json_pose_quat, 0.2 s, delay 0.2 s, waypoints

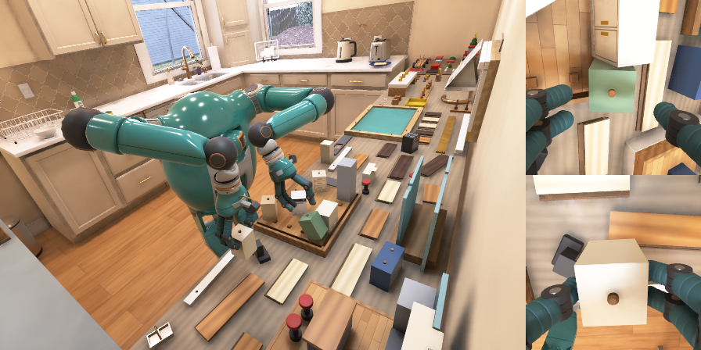R 491 -214 163, 1 0 -100, 25 -97 0, 43, tips 0 -30 145, 12 29 147, -12 29 146. L 496 3 143, 48 12 -87, 85 20 49, 64, tips 0 41 145, 12 -40 147, -12 -40 146. Base. Camera 966 -454 639, -70 50 -51, 64 76 -13
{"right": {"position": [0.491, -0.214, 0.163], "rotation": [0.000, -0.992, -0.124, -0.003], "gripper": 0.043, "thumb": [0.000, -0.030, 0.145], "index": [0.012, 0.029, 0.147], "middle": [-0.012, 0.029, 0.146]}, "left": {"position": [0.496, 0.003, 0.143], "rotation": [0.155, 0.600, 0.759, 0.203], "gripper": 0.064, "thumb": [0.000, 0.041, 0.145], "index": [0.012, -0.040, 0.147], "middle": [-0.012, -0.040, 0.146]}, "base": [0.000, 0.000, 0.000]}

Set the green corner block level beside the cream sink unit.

{"right": {"position": [0.491, -0.213, 0.163], "rotation": [0.000, -0.992, -0.126, -0.007], "gripper": 0.028, "thumb": [0.000, -0.014, 0.141], "index": [0.012, 0.016, 0.143], "middle": [-0.012, 0.015, 0.143]}, "left": {"position": [0.501, 0.005, 0.133], "rotation": [0.155, 0.600, 0.759, 0.201]}, "base": [-0.001, 0.000, 0.000]}
